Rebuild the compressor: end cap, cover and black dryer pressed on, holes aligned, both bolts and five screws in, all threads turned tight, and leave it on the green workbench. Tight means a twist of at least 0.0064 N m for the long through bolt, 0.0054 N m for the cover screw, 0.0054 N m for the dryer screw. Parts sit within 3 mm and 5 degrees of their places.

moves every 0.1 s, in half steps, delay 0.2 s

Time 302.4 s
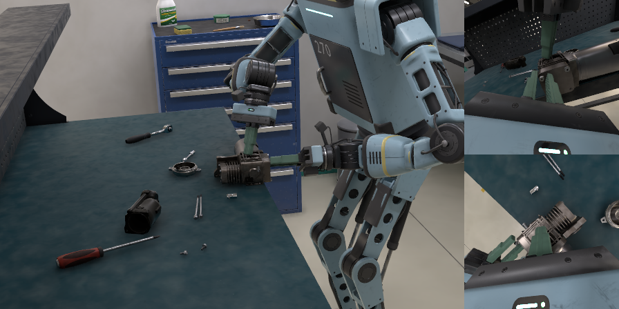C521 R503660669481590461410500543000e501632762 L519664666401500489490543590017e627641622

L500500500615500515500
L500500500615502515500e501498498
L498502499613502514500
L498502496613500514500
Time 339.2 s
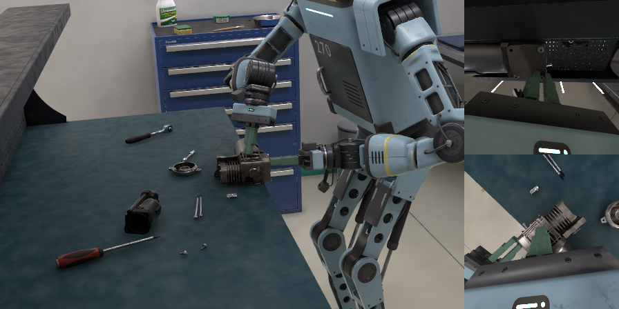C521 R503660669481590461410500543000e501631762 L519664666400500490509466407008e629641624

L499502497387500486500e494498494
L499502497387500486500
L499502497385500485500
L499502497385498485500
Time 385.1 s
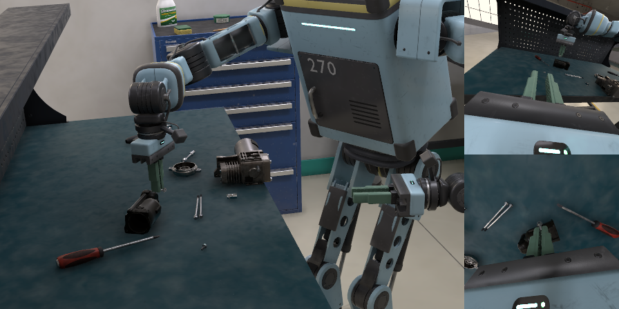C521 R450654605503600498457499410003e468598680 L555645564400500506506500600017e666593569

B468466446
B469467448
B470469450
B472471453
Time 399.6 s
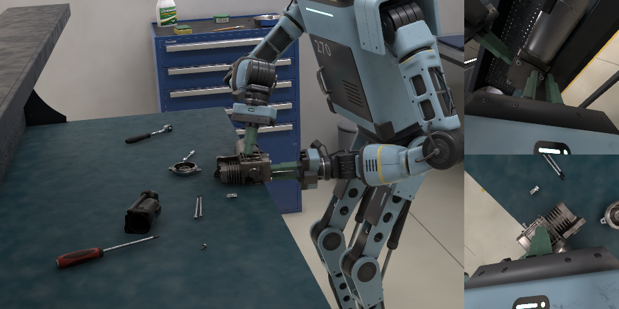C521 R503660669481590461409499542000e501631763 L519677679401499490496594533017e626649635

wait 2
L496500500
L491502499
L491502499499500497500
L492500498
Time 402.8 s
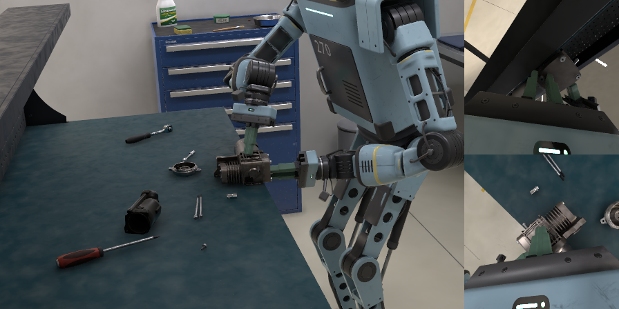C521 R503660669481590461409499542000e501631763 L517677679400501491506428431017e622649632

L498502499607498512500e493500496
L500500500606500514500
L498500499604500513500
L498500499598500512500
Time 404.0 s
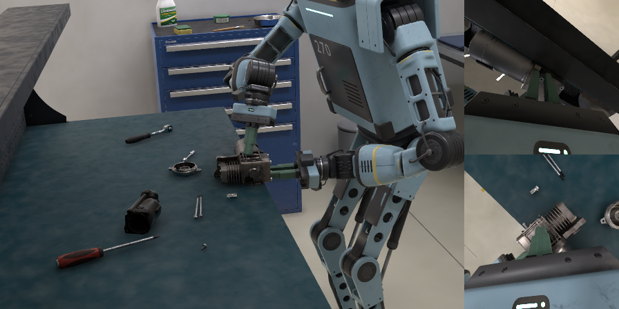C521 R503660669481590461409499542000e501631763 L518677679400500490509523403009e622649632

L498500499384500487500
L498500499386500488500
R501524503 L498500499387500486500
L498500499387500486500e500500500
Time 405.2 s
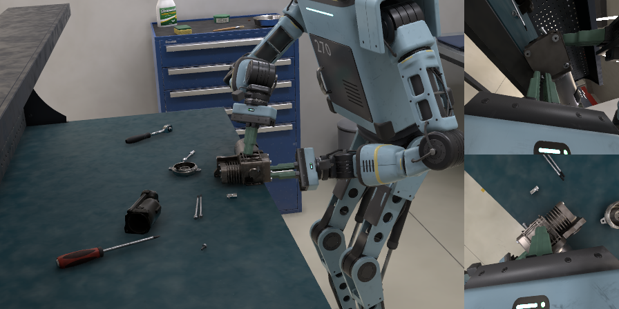C521 R503660669481590461409499542000e501631763 L517677679400500490492440580009e624649634

L498500499387500486500
L498500499386502488500e501500498
L498500499387502486500
L499500497387500486500
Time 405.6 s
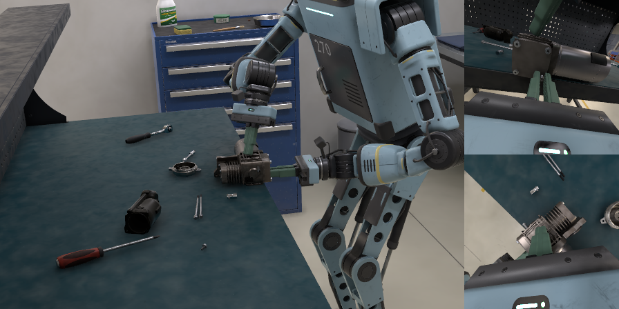C521 R503660669481590461409499542000e501631763 L517677679400500490491523597009e625649635

L499500497386500488500
L499500497402500488510
L501500498483500497509
L500502500568500508500e492498490
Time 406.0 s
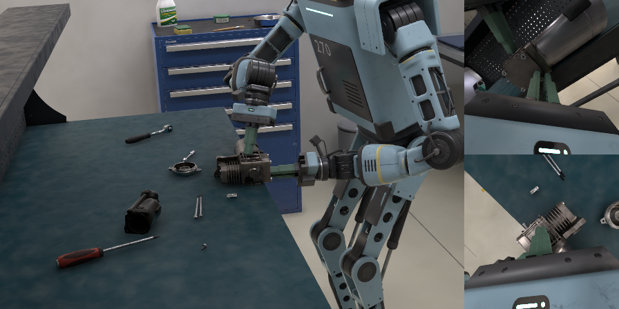C521 R503660669481590461409499542000e501631763 L517677679400500490495587549010e626650637

L498502499607500512500
L497500498613500514500
L500502500613500514500
L500502500613500514500
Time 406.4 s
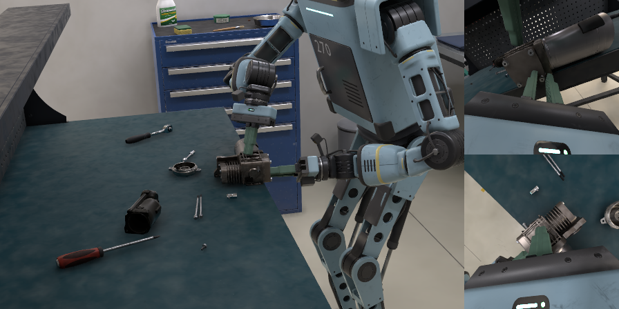C521 R503660669481590461409499542000e501631763 L517677678400500490491538592018e625649635

L498502499616500513500
L498502499616500513500e492498490
L498500499613500514500
L499500497613500514500
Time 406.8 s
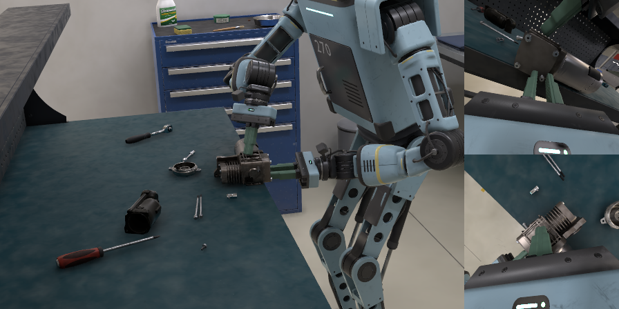C521 R503660669481590461409499542000e501631763 L517677679400500490491453588018e624649634

L498502499614500512500
L498502499614500512500
L500500500615500515500e492498493
L498500499615500515500
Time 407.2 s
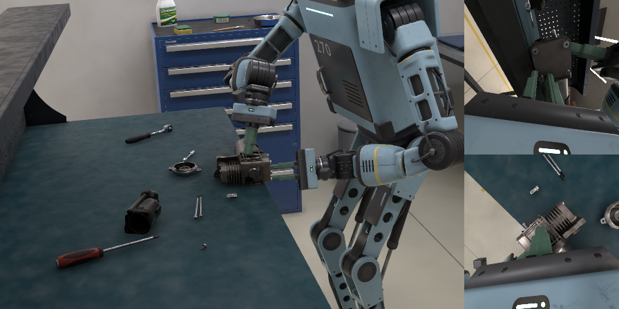C521 R503660669481590461409499542000e501631763 L517677678400500490498402521018e623649633

L498502499614500512500
L500502500614500512500
L498500499615500515500
L498500499615500515500
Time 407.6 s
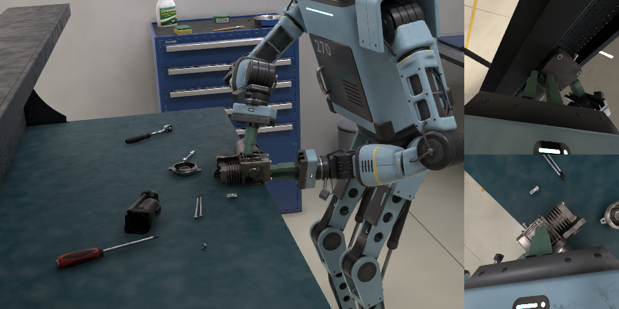C521 R503660669481590461409499542000e501631763 L517677679400500490506421439018e622649633

L498502499613500514500e493498491
L498502499614500512500
L498500499614502512500
L498500499606500514500
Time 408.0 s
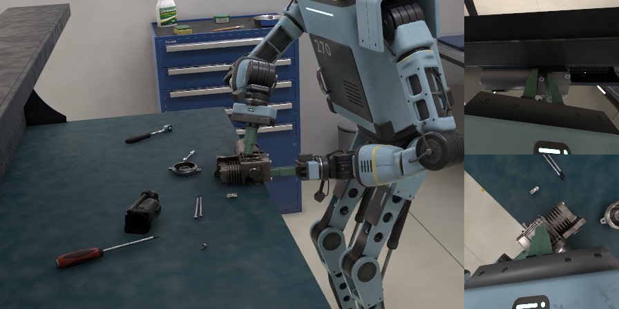C521 R503660669481590461409499542000e501631763 L517677679401500490510496401018e621649632

L499500497565500508500
L498502499524500503500
L498502499
hold
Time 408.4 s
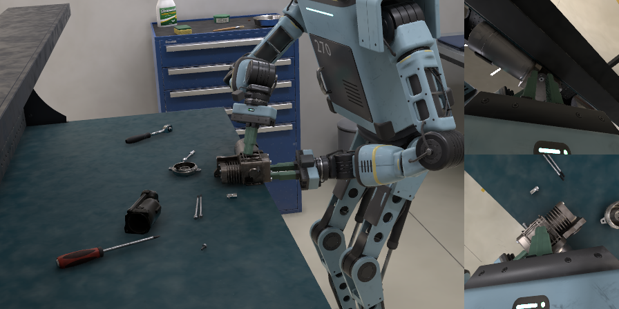C521 R503660669481590461409499542000e501631763 L517677678400500490509546412018e621649632

L500500500491500499482
L500500500450502494500
L500502500409502488500e500498496
L500502500390500485500
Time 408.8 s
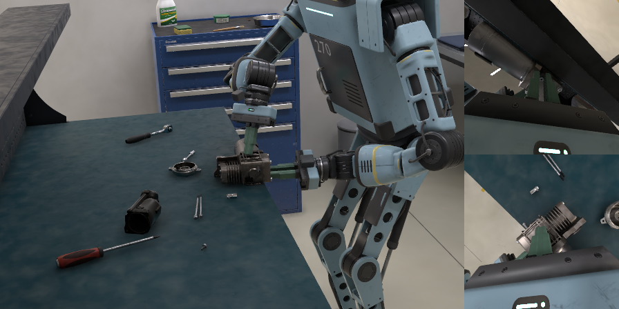C521 R503660669481590461409499542000e501631763 L517677679400500491509531405009e621649632

L500502500387500486500
L500502500387500486500
L500502500387500486500e500500500
L501502498385500485500
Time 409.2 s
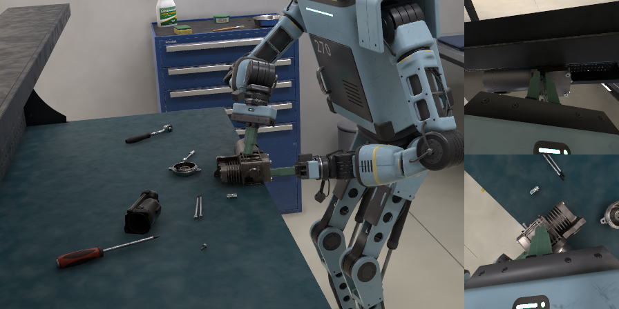C521 R503660669481590461409499542000e501631763 L517677679400500491508459409008e622649632

L501502498385500485500
L501500498386500488500
L501500498386500488500
L501500498387500486500
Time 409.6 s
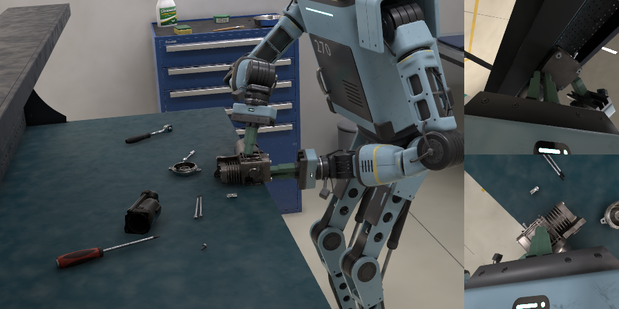C521 R503660669481590461409499542000e501631763 L517677679400500491501401484008e622649633

L501500498387500486500e501500498
L501500498386500488500
L501500498384500487500
R501522503 L501500498385500485500
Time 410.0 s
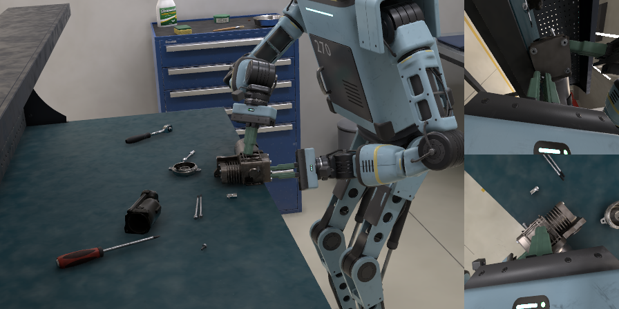C521 R503660669481590461409499542000e501631763 L517677679400500490494417556008e623649633

L501500498387502486500
L501500498386502488500
L501500498386500488500e502500501
L501500498387500486500
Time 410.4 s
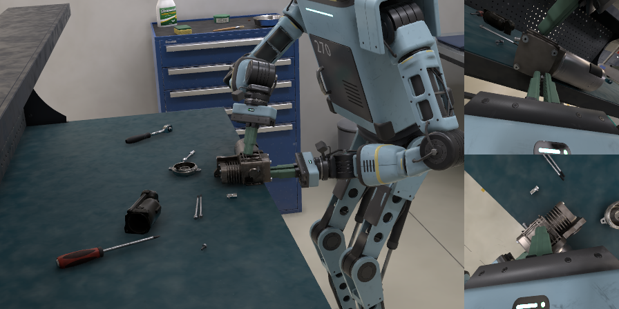C521 R503660669481590461409499542000e501631763 L517677679400500491491501600008e625649635

L501500498385502485500
L501500498384502487500
L501500498402500488510
L501500498483500497509
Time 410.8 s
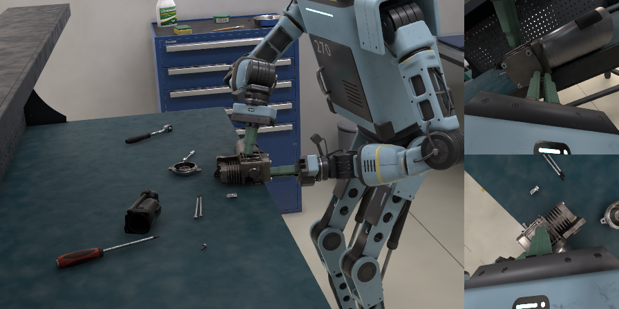C521 R503660669481590461409499542000e501631763 L517677678400500491493570571008e625650635

L500500500568502508500
L498500499606500514500e488498488
L498500499613500514500
L498502499614500512500
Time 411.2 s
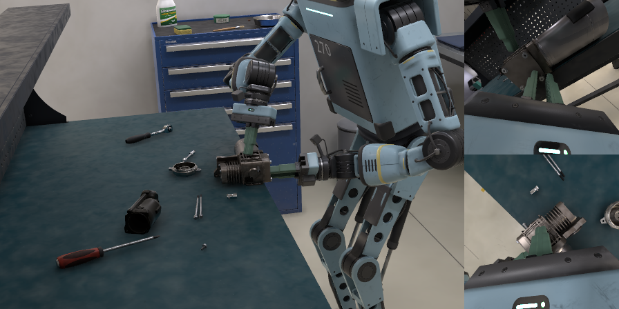C521 R503660669481590461409499542000e501631763 L518677679400500490492557582017e625649635

L498502499616500513500
L500500500615500515500
L500500500613500514500
L498502499614500512500e492498493
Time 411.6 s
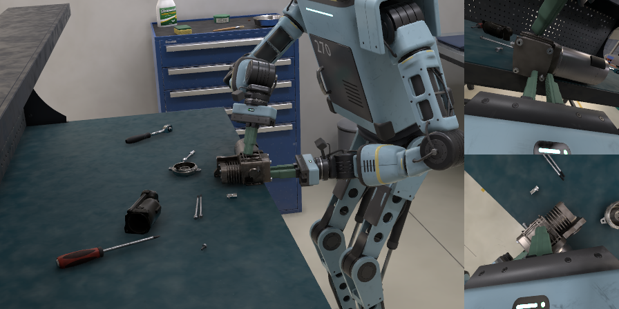C521 R503660669481590461409499542000e501631763 L518677679400500491491473596017e624649634

L498502499614500512500
L499500497614500512500
L501502498614500512500
L498502499614498512500e493500496
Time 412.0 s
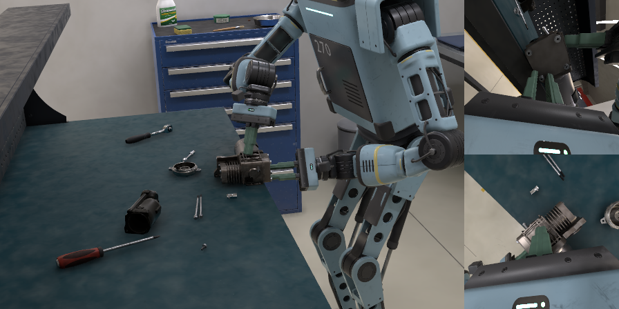C521 R503660669481590461409499542000e501631763 L517677679400500491495414551017e623649633

L498500499616498513500
L498500499615500515500
L500500500613500514500
L500500500614500512500
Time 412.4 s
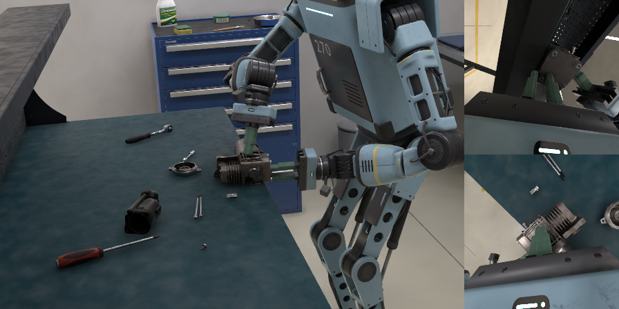C521 R503660669481590461409499542000e501631763 L518677678400500491504410457017e622649632

L498502499614500512500e494500494
L498502499613500514500
L498500499613500514500
L500500500616500513500
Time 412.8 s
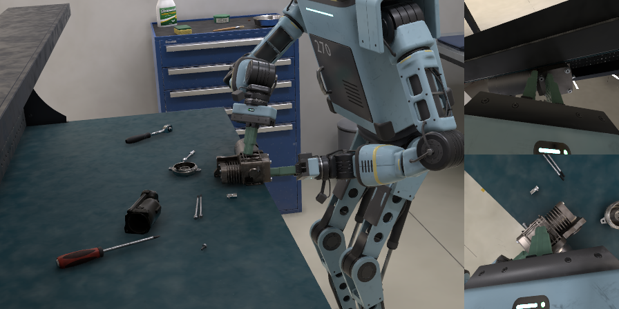C521 R503660669481590461409499542000e501631763 L517677678400500491509464407017e622649632

L500502500607500512500e496498495
L498502499566500507500
L497500498522500502500
R501524503
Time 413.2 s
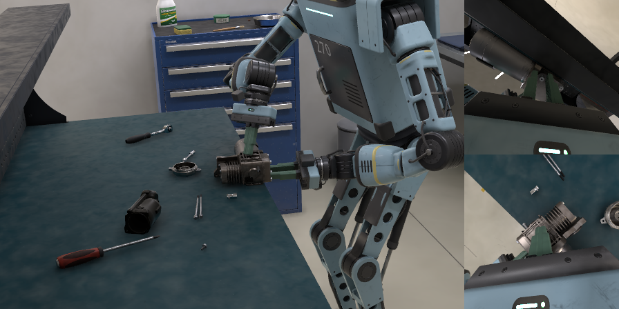C521 R503660669481590461409499542000e501631763 L518677679400500491509545411017e621649631

L501500498500500500500
hold
L498502499491500499482
L498502499452500495500
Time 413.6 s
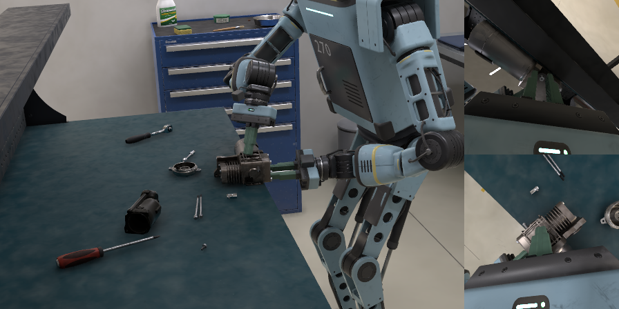C521 R503660669481590461409499542000e501631763 L518677678400500490509546412017e621648631

L498502499411500489500
L498502499392500486500
L499502497387500486500
L499502497387500486500e500500500
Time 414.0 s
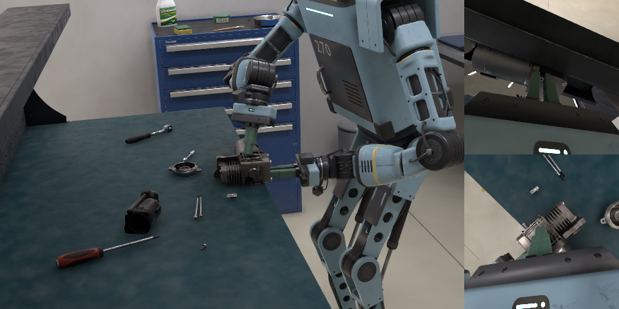C521 R503660669481590461409499542000e501631763 L518677679400500490510502400009e621649632

L499502497387500486500
L499502497386500488500
L499502497384500487500
L499502497385498485500
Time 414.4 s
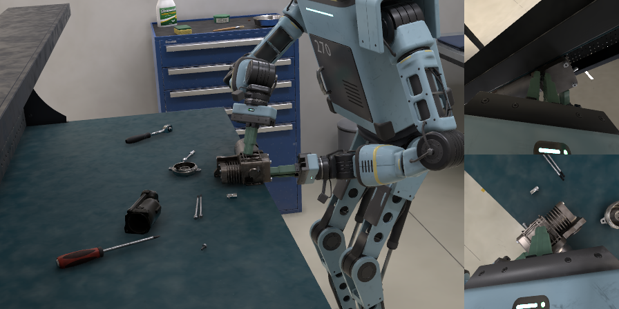C521 R503660669481590461409499542000e501631763 L518677679400500491506425435009e622649632

L499502497387498486500e501502503
L499502497387500486500
L499502497387500486500
L499502497387500486500
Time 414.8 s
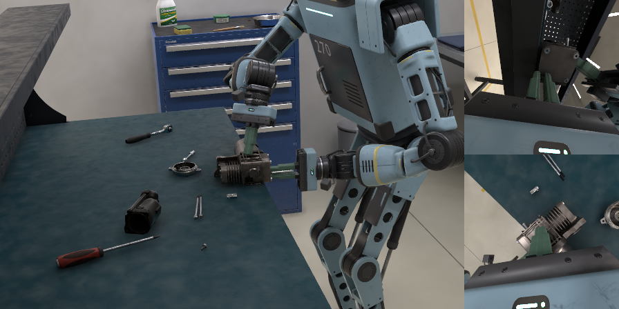C521 R503660669481590461409499542000e501631763 L518677679400500491498404526009e623649633

L499502497385500485500
L499502497384500487500
L501502498386500488500e501500503
L501502498387500486500
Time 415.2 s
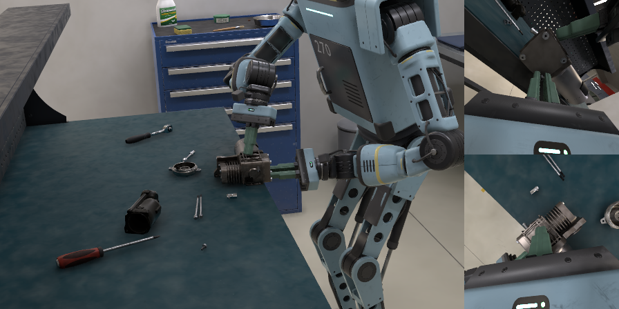C521 R503660669481590461409499542000e501631763 L517677679400500491491459591009e624649634

L501502498387500486500
L501502498387500486500
L501502498387500486500
L501502498385500485500e503500502
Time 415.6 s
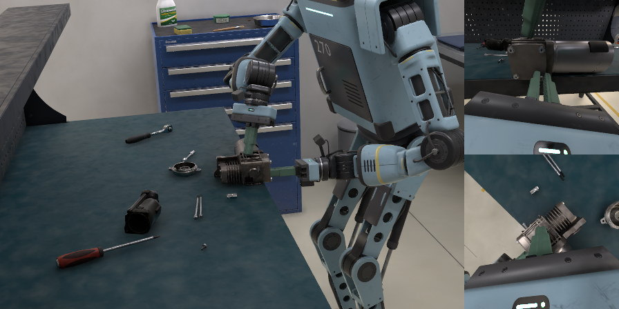C521 R503660669481590461409499542000e501631763 L517677679400500490491543590009e625649635

L501502498401500487510
L501502498483500497509
L500500500569500509500
L498500499606500514500
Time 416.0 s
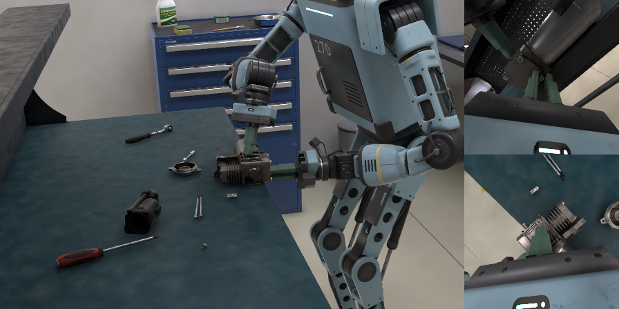C521 R503660669481590461409499542000e501631763 L518677678400500490495584554018e626650636

L498500499613500514500
L498500499616500513500
L498500499616500513500e490498489
L498502499613500514500
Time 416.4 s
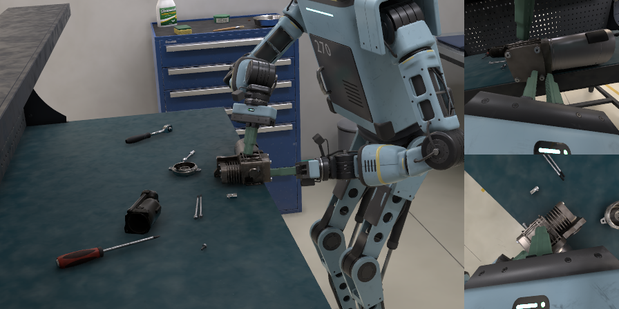C521 R503660669481590461409499542000e501631763 L518677678400500490490516598018e625649635

L498502499613500514500
L500500500613500514500
L498500499613500514500
L498502499616500513500
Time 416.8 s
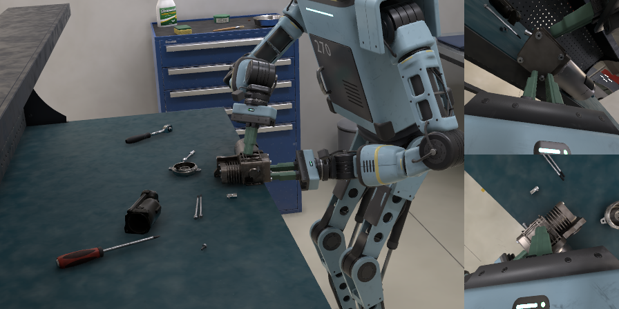C521 R503660669481590461409499542000e501631763 L518677678400500490492444582018e624649634

L499502497616500513500e493498491
L499500497613500514500
L498500499613500514500
L500500500616500513500
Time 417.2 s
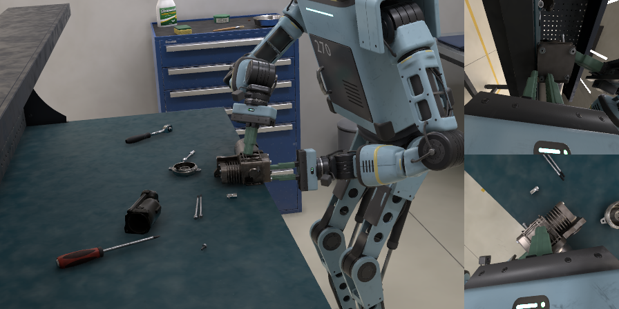C521 R503660669481590461409499542000e501631763 L518677678400500490499400510018e623649633

L500502500616500513500
L498502499613500514500e492498493
L498500499613500514500
L498500499613500514500
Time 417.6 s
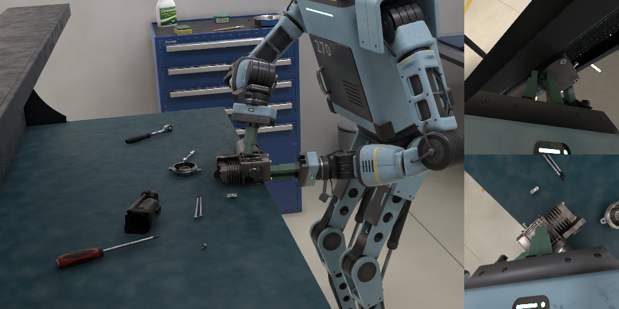C521 R503660669481590461409499542000e501631763 L518677678400500490507429430018e623649633

L500502500613500514500
L498502499615500515500
L498502499607502512500e492498493
L498500499566502507500
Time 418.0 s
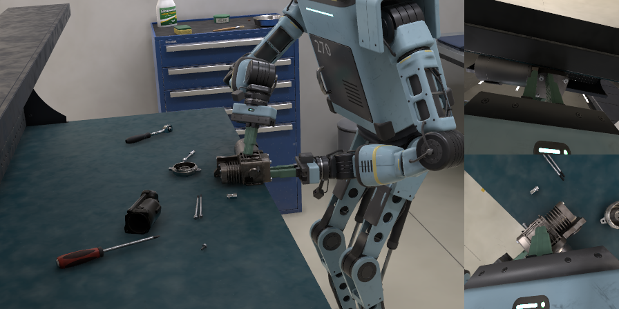C521 R503660669481590461409499542000e501631763 L518677678401500490510519402018e622649632

L498500499524500503500
hold
hold
L499500497452500495482
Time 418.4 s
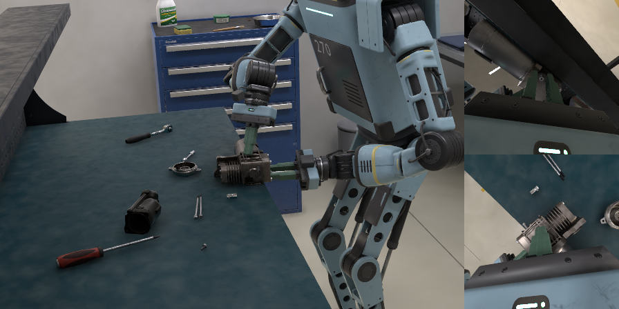C521 R503660669481590461409499542000e501631763 L518677679400500490509547412018e621649631

L498500499405500487500
L500500500390500485500
L498502499387500486500
L498502499387500486500e498500499
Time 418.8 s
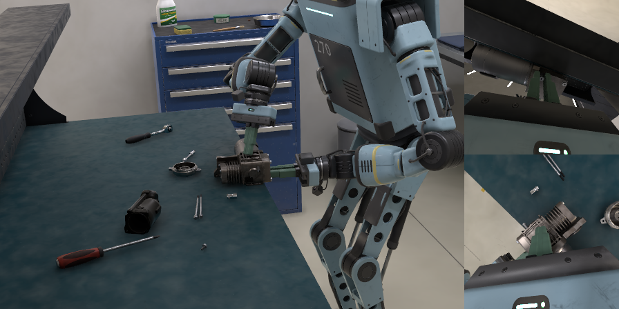C521 R503660669481590461409499542000e501631763 L518677679400500490510492401009e622649632

L499502497387500486500
L499500497387500486500
L499500497385500485500
L499500497385500485500
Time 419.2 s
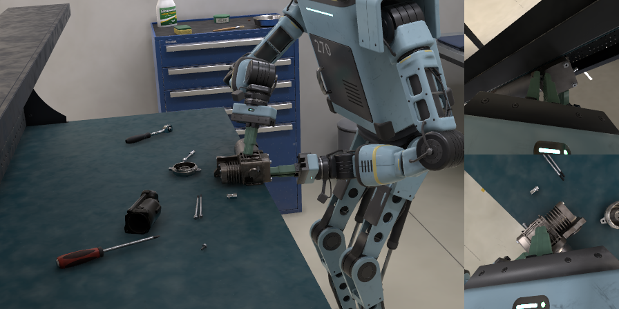C521 R503660669481590461409499542000e501631763 L517677679400500491506426434009e622649632

L499500497386500488500
L499500497386500488500e499502502
L499500497386500488500
L499500497386500488500
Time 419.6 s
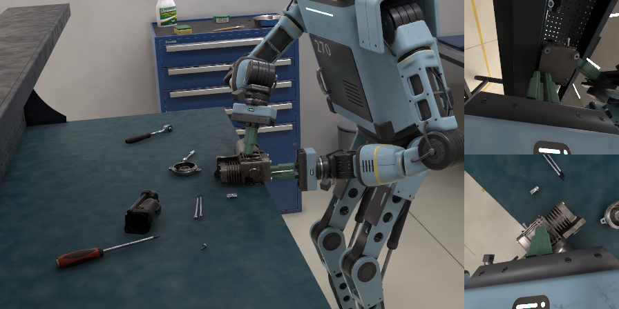C521 R503660669481590461409499542000e501631763 L517677679400500491497403525009e623649633

L501500498387500486500
R501522503 L501500498387500486500
L501500498386500488500e502500501
L501500498386500488500
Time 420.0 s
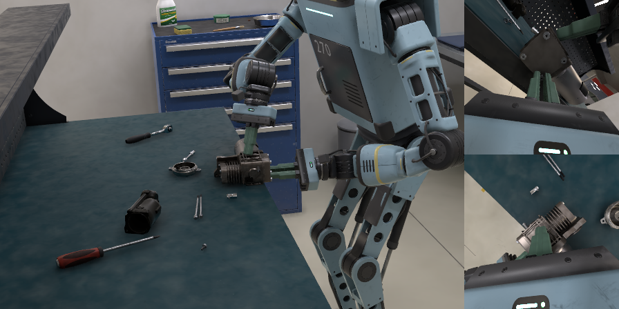C521 R503660669481590461409499542000e501631763 L517677679400501491492447584009e624649634

L501500498386500488500
L501500498387500486500
L501500498385500485500
L501500498385500485500e503500502
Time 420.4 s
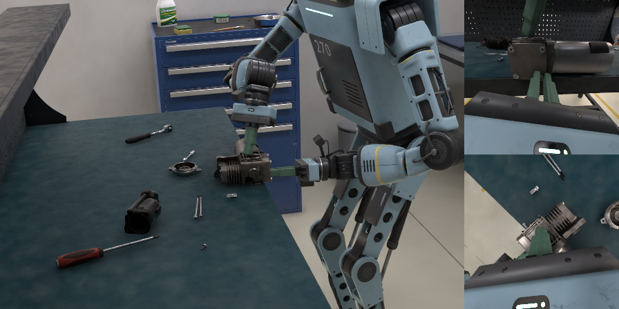C521 R503660669481590461409499542000e501631763 L517677678400500490491541591009e625650635

L501500498398500488510
L500500500473500498509
L500500500560500508500
L500500500605500511500
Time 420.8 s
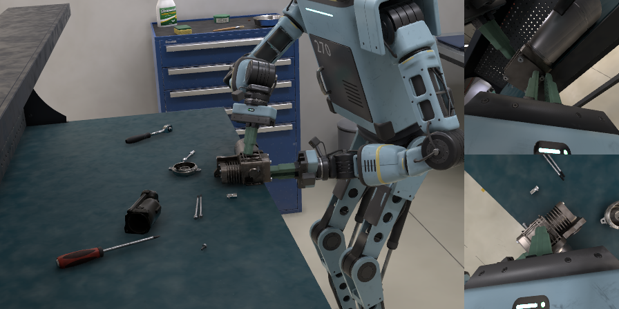C521 R503660669481590461409499542000e501631763 L518677678401500490495585552018e626650636

L500502500616500513500
L498502499615500515500e492498490
L498500499613500514500
L498500499613500514500
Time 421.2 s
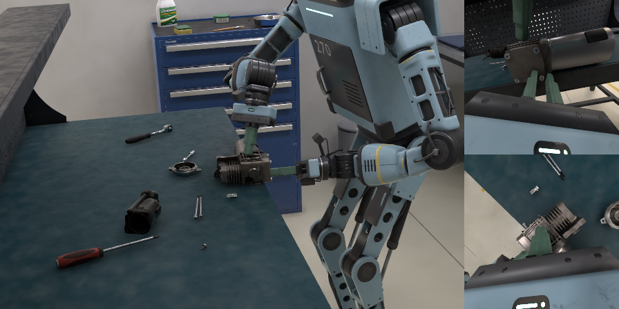C521 R503660669481590461409499542000e501631763 L518677679400500490490519598018e625649635

L500502500615500515500
L498502499615500515500
L498500499614500512500e492498490
L499500497614500512500
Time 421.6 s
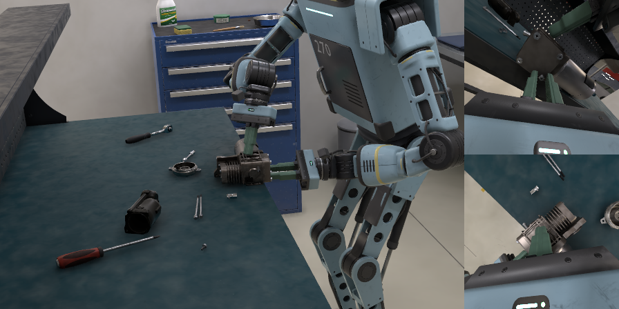C521 R503660669481590461409499542000e501631763 L518677679400500490493437577018e624649634

L499502497613500514500
L500502500613500514500
L499500502616500513500
L498500499616500513500e494498494
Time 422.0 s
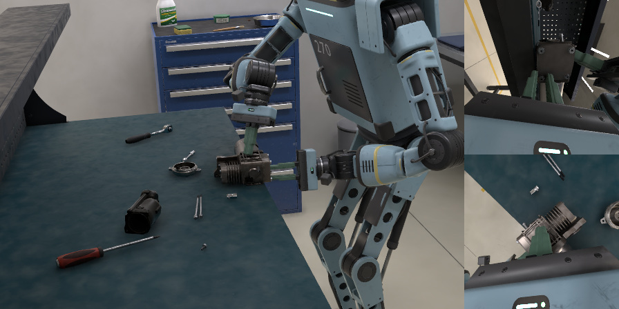C521 R503660669481590461409499542000e501631763 L518677678400500490500400502018e623649633

L498500499613500514500
L498500499613500514500
L500502500614500512500
L500502500614500512500
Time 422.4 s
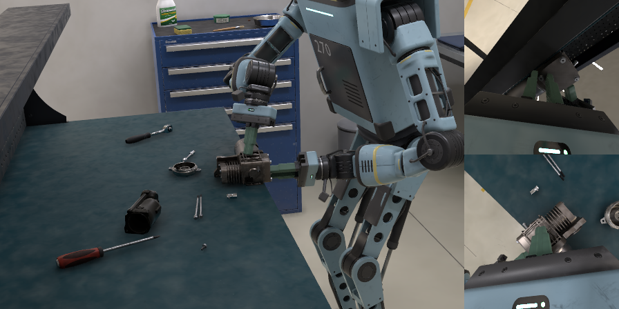C521 R503660669481590461409499542000e501631763 L517677678400500490507434425018e622649632

L498500499615500515500e494498494
L498500499615500515500
L499502497608500514500
R501524503 L499502497570500507500
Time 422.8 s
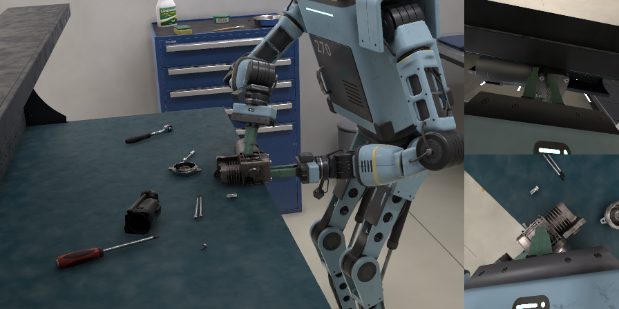C521 R503660669481590461409499542000e501631763 L518677679400500490510505401018e621649632

L498500499527500502500
hold
hold
L498502499450500494482
